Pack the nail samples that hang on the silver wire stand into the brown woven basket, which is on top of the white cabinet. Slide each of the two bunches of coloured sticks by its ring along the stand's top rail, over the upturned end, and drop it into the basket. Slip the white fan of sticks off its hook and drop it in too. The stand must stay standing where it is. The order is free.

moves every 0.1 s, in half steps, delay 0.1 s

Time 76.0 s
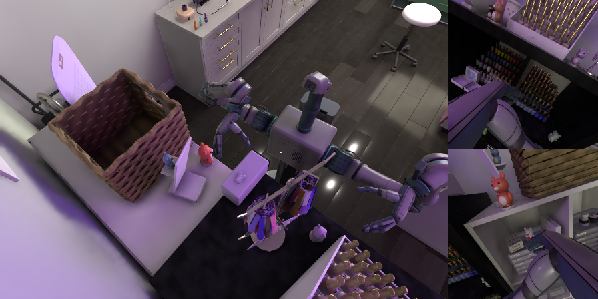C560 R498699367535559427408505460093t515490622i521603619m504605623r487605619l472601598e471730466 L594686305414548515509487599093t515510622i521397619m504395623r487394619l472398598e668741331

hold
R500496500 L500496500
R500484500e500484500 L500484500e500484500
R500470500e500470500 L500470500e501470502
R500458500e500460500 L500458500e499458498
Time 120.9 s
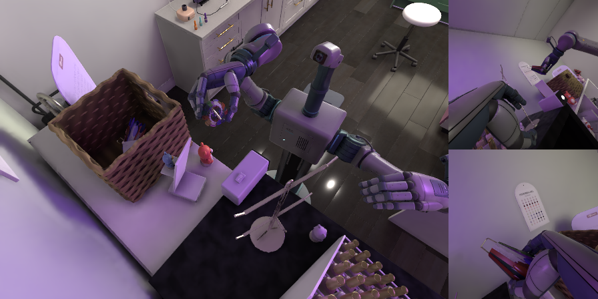C560 R483604337487540409404471501045t516514622i521574623m504574623r488574619l472576607e501663430 L575635300423563507564577503050t515485622i521420623m504420623r487419619l472418606e650701321

R412510539528510507500
R409514538528510507500
R407520539529512506500
R409528535529512506500
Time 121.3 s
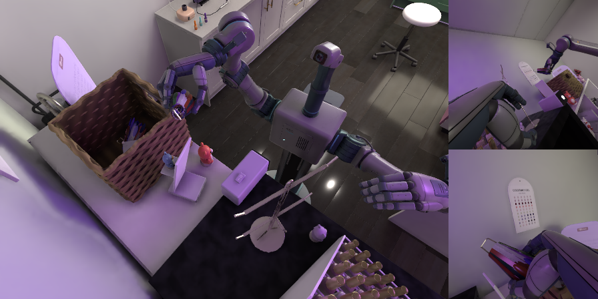C560 R463607346478557421406466501045t516514622i521574623m504574623r488574619l472576607e501663430 L576635300423563507564577503050t515485622i521420623m504420623r487419619l472418606e650701321

R413534530529510506500
R418544527528510507500
R420550523528510507500
R430554517525510506500
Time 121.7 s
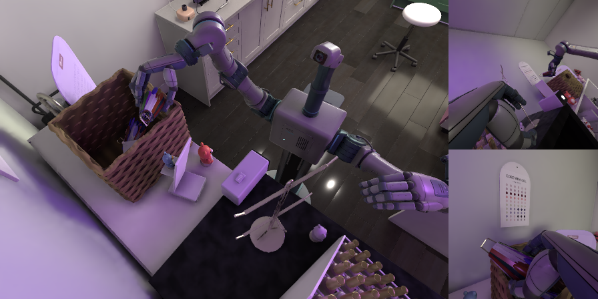C560 R444616353470571436408462501045t516514622i521574623m504574623r488574619l472576607e497665429 L576635300423563507564577503050t515485622i521420623m504420623r487419619l472418606e650701321

R441554512524510505500
R453550508518508504500
R467544502515506504500e470518510
R477534500511504502500e479516506
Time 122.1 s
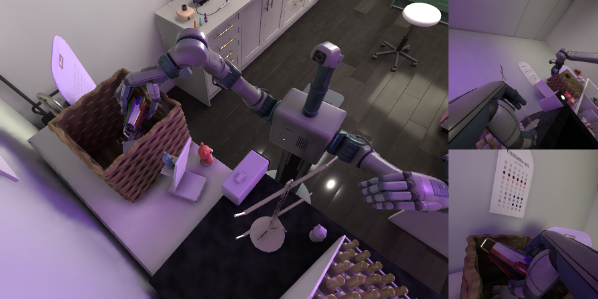C560 R432628356464579450409459500045t516514622i521574623m504574623r488574619l472576607e491669432 L575635300423563507564577503050t515485622i521420623m504420623r487419619l472418606e650701321

R486522501506502501500
R494510502503502500500t497517497r499499500
hold
hold
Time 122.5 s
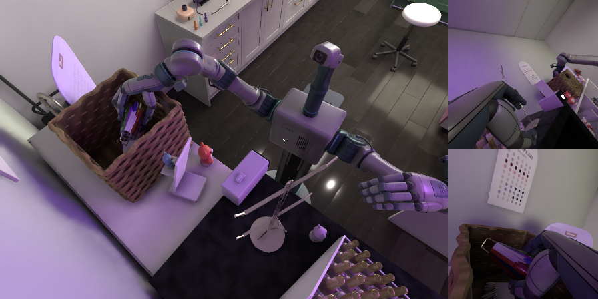C560 R429632356462581455409458500045t515514623i521574623m504574623r487574620l472576607e489670433 L575635300423563507564577503050t515485622i521420623m504420623r487419619l472418606e650701321

hold
Rr500498500l500499500
hold
Rt499509499i500496500m500498500r500499500l500499500
Rt501500500i501500500m500499500r500500499l501500500
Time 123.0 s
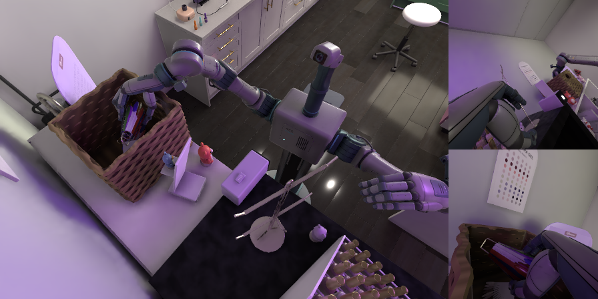C560 R429632356463581455409458500046t515513623i521574623m504574623r487574620l472577607e490670433 L575635300423563507564577503050t515485622i521420623m504420623r487419619l472418606e650701321

Rt500498500i500502500m500502500r500502500l501502500
Rt500496500i500504500m500504500r500505500l500504499
Rt499491499i499514499m500513499r500513500l500508498
Rt500486499i500517499m500517500r500517500l501512497
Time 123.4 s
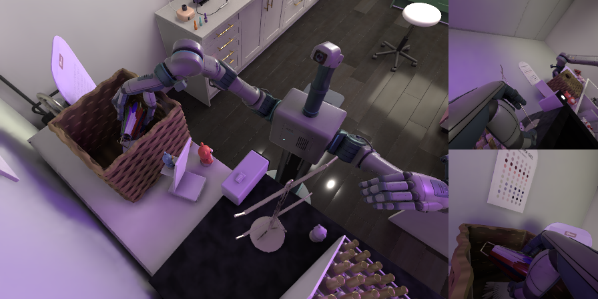C560 R429632356462581455409458500058t515508623i521581623m504580623r487580620l472581607e490670433 L576635300423563507564577503050t515485622i521420623m504420623r487419619l472418606e650701321

Rt500493499l501509497
Rt500499500i500505499r501506500l500508497
Rt500503500
hold
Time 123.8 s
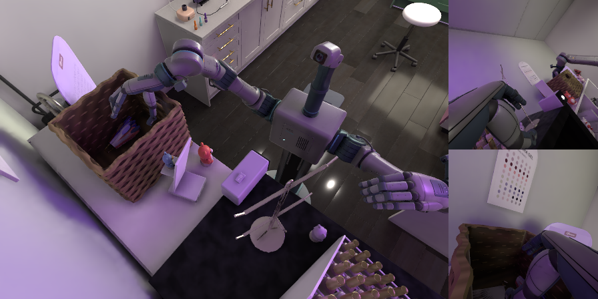C560 R429632356462581455409458500076t515502622i521593622m504593623r487593620l473592603e490670433 L576635300423563507564577503050t515485622i521420623m504420623r487419619l472418606e650701321

hold
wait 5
R500496500
R501490502498500501500
R505476504496500501500
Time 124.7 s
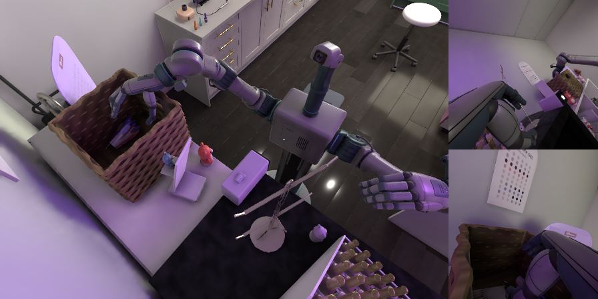C560 R429632356462581455409458500075t515503622i521593622m504593623r488593620l472593603e490669432 L575635300423563507564577503050t515485622i521420623m504420623r487419619l472418606e650701321

R511456512491498502500
R520446520488496504500
R527442530486496505500
R532444539485496506500
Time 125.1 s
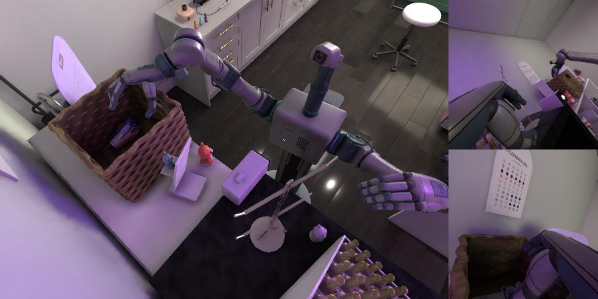C560 R432622359462577448410456502075t515503622i521593622m504593623r488593620l472593603e494667432 L576635300423563507564577503050t515485622i521420623m504420623r487419619l472418606e650701321

R535450544485496504500
R539456546487494502500
R542458546488494504500
R542460546491496504500
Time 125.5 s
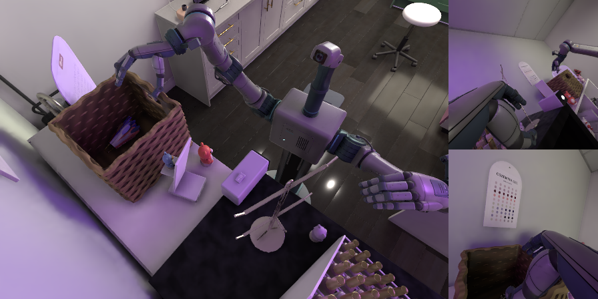C560 R440611368462570439411454503075t515502622i521593622m504593623r488593620l472593603e496665440 L576635300423563507564577503050t515485622i521420623m504420623r487419619l472418606e650701321

R541464544492498503500
R532472536492498503500
R520484523
R508494511498500501500
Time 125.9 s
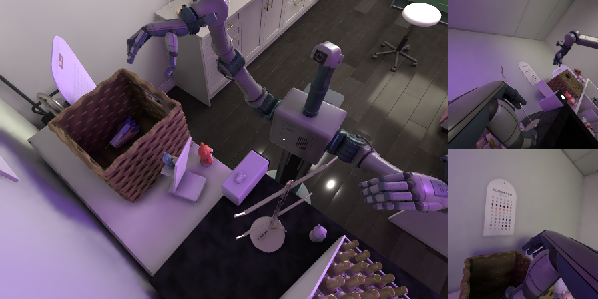C560 R448604376461564434413451504075t515502622i521593622m504593623r488593620l472593603e498664445 L576635300423563507564577503050t515485622i521420623m504420623r487419619l472418606e650701321

R502498503
hold
hold
hold
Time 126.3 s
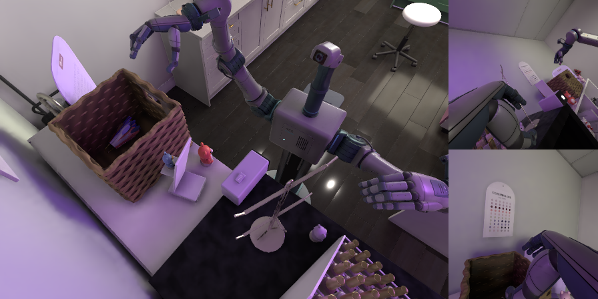C560 R449603377461564434413451505075t515502622i521593622m504593623r488593620l472593603e498664445 L575635300423563507564577503050t515485622i521420623m504420623r487419619l472418606e650701321

hold
hold
hold
hold
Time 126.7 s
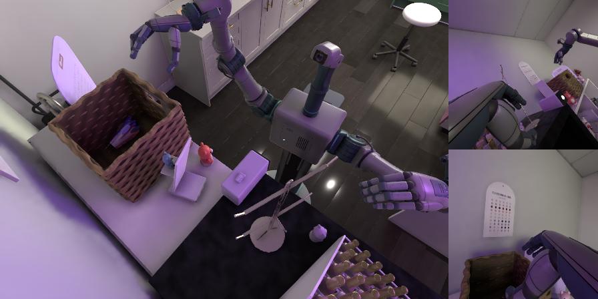C560 R449603377461564434413451504075t515502622i521593622m504593623r488593620l472593603e498664445 L576635300423563507564577503050t515485622i521420623m504420623r487419619l472418606e650701321

hold
hold
hold
hold
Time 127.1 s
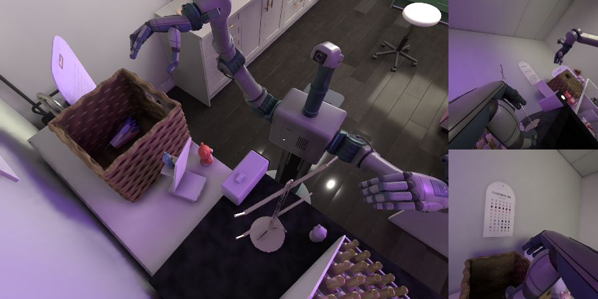C560 R449603377461564434413451504075t515502622i521593622m504593623r488593620l472593603e498664445 L576635300423563507564577503050t515485622i521420623m504420623r487419619l472418606e650701321

done
